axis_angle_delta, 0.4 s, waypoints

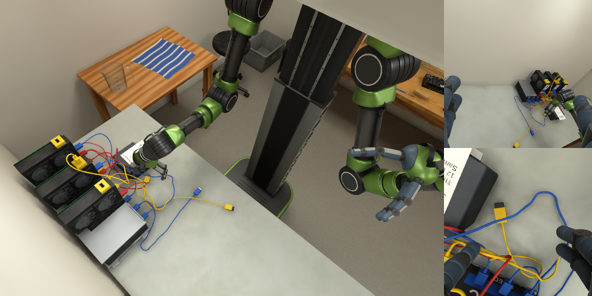R 559 -251 964, -1 -1 -100, -58 81 0, 89, tips 0 -54 145, 12 52 146, -12 52 147. L 367 352 1426, 81 -50 -29, -40 -85 34, 126, tips 0 75 145, 12 -74 147, -12 -74 147. Base. Camera 804 247 1934, -46 -32 -83, -65 76 7

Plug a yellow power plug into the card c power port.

right position: 0.1 -0.1 -3.0; rotation: 0.63 -0.67 -0.39 0.1; gripper: 7.8; thumb: 0.0 0.3 0.0; index: 0.0 -0.4 0.0; middle: 0.0 -0.3 0.0
left position: 0.1 0.0 0.0
base: 0.0 0.0 0.0
